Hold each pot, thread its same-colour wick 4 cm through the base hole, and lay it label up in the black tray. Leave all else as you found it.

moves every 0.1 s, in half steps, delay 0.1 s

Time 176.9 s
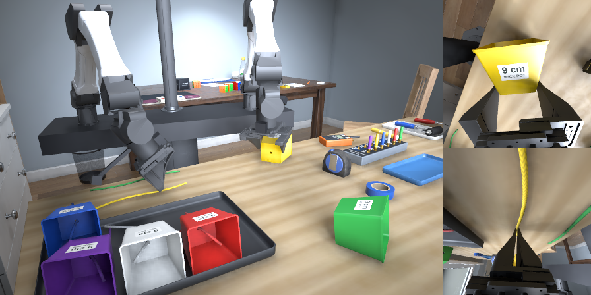C520 R462591424553582524461498592002 L539582468506599511589500454075

L474478450498496502500
L480474444496490502500
L504468456490472504500
L530464474486454506500
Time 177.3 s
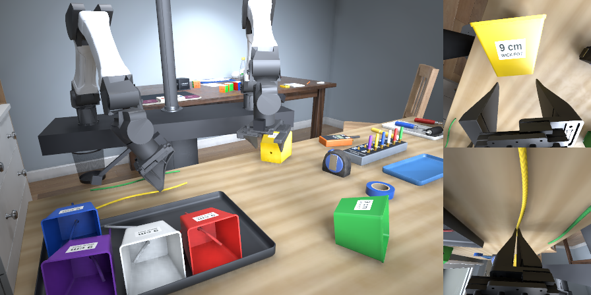C520 R462591424553582524461498592002 L536578460505599510590500457075

L548464500490442510500
L552460512492438510494
L548458524494436512500
L542460536498436512490
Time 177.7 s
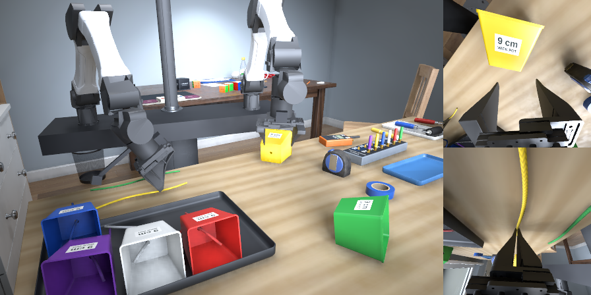C520 R462591424553582524461498592002 L544573458498600504600502490075

L536464544500438514500
L532468544502438514496
L528472542502438516500
L524476540500436514496
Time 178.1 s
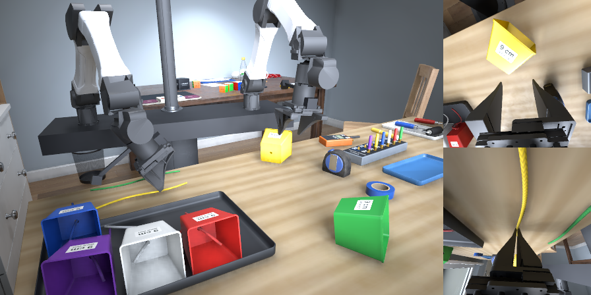C520 R462591424553582524461498592002 L552567464490599500594510532061

L522482532498436514500
L520488524498436512497
L522494518496438512500
L518496518498438512496
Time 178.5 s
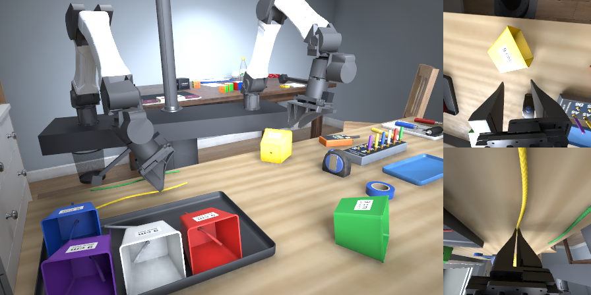C520 R462591424553582524461498592002 L557565470482598495571517568054

L516498520498436514500
L514502518498438514496
L512504516498436514500
L510506514498438512496
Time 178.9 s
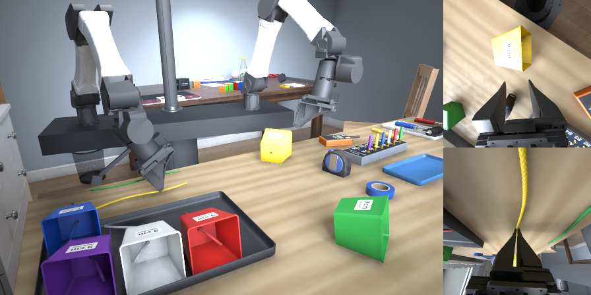C520 R462591424553582524461498592002 L560566475477597487535521591046

L510508514500438514500
L510508516500438514496
L510510514500438516500
L508512514500438516500
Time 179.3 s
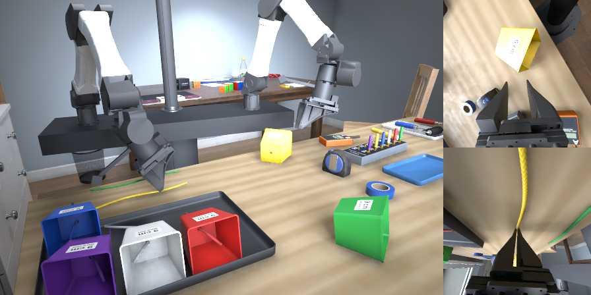C520 R462591424553582524461498592002 L562569479475594478488519597038

L506514512500438518500
L506514514500438518500
L504514512500438520500
L502516510500442520497
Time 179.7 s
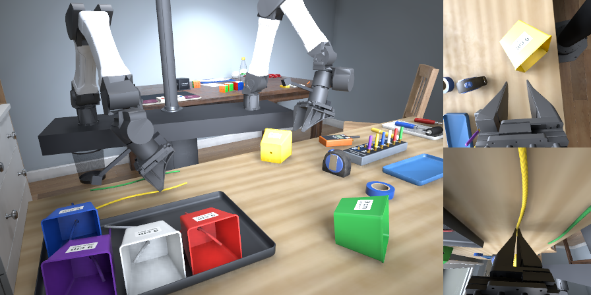C520 R462591424553582524461498592002 L563572482474592470447513584038

L498518506500448520500
L494518504500456520500
L488520504502468518500
L482524504502478518500
